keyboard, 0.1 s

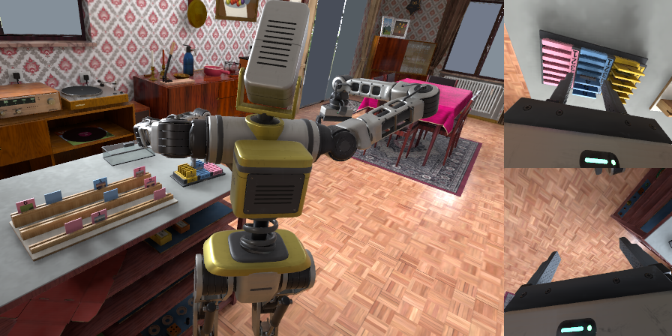R 352 414 1164, 0 100 0, -98 0 -19, 110. L -164 620 1257, 0 100 0, -74 0 -67, 53. Base. Camera 684, 5 44 89, 99 -10 0

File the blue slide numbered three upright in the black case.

L> a6 r13 s5
